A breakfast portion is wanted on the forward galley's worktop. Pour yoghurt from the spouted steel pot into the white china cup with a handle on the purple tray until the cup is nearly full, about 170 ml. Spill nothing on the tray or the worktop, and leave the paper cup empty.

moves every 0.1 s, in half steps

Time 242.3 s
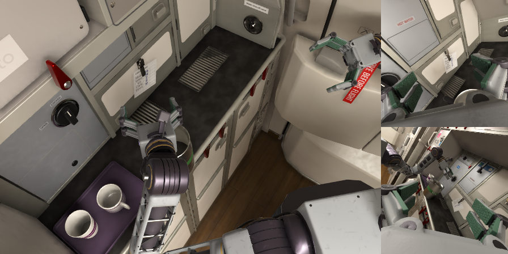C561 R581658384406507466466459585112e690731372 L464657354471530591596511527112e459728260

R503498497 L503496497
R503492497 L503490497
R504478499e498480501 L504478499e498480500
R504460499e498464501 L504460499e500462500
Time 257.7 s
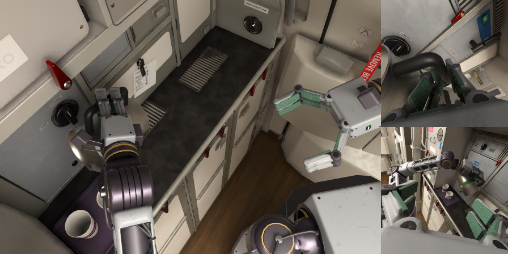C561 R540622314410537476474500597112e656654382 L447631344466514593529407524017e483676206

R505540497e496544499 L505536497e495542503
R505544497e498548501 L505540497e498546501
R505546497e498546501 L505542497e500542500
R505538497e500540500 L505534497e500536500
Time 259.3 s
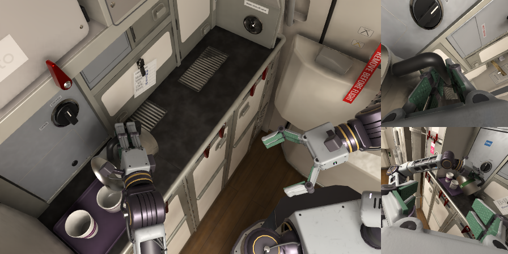C561 R540659314410537476474500597112e656692382 L447669344466514593529407525017e483714207

L505502497
R505498497
hold
hold
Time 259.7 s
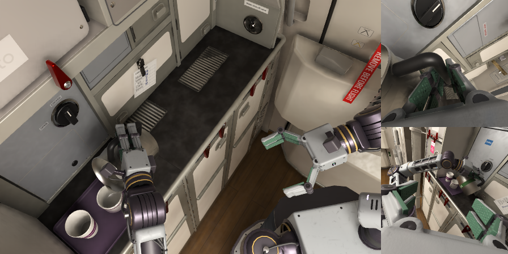C561 R540660314410537476474500597112e656693382 L448670344466514593529407525017e483716207

hold
hold
hold
hold
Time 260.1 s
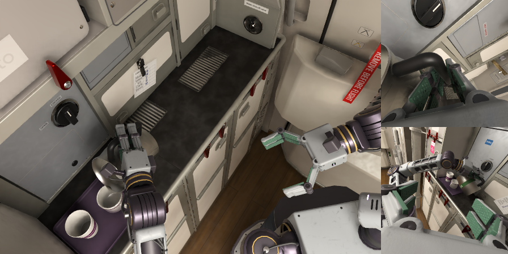C561 R540660314410538476474500597112e656693382 L447670344466514593529407525017e483716207

hold
hold
hold
hold
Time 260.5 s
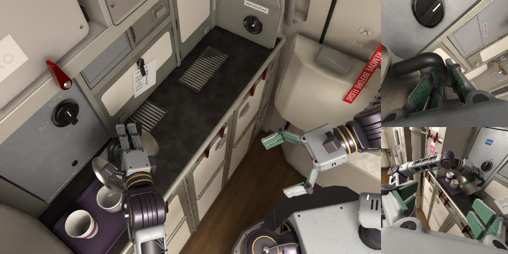C561 R540660314410538476474500597112e656693382 L448670344466514593529407525017e483716207

hold
L496484483512500495500
L486474466521500489500e504548499
L483468459524500487500e499562504
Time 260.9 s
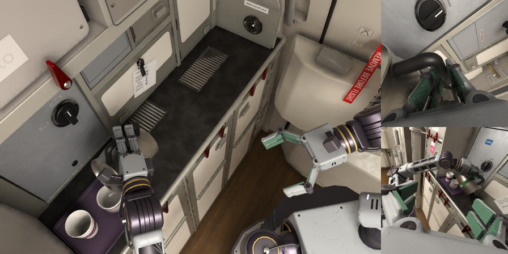C561 R540661314410537476474500597112e656693382 L446669342466510594526405519017e484721206

L483468463521500489500e499550504
L483472467521500489500
R504498499 L487476470519500490500
L492480473516500492500e509526498
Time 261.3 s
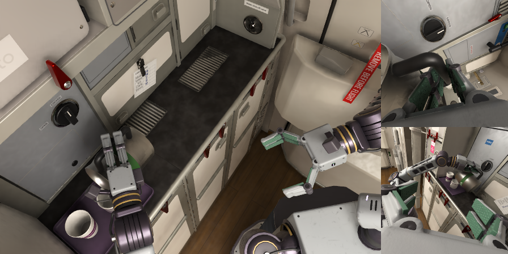C561 R540661314410538476474500597112e656694382 L441663334467497594516401502017e485730206

L494480476514498493500e500530506
L494486482512498493500e495530511
L497488489510500494500e493524511
L500490492
